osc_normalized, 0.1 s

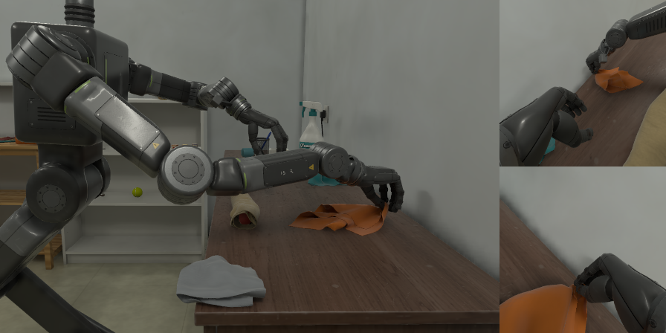R 733 -79 844, 43 17 -88, 82 33 47, 0, tips 15 43 124, 24 50 126, 4 49 126, -13 47 121, -28 49 109. L 470 111 937, 22 -9 -97, -90 36 -24, 34, tips 15 -22 125, 21 -72 126, 4 -71 126, -13 -72 122, -27 -74 109. Base. Camera 374 -993 1108, 4 98 -18, 100 -3 1

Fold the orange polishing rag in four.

[-0.011, 0.008, 0.032, -0.011, 0.017, -0.067, 1.00, 0.000, 0.000, 0.000, 0.000, 0.000, 0.000, 0.000, 0.000, 0.000, 0.000, 0.000, 0.000, 0.000, 0.000, 0.000, 0.000, 0.000, 0.000, 0.000, 0.000, 0.000, 0.29, 0.000, 0.000, 0.000, 0.000, 0.000, 0.000, 0.000, 0.000, 0.000, 0.000, 0.000, 0.000, 0.000, 0.000, 0.000, 0.000, 0.000, 0.000]
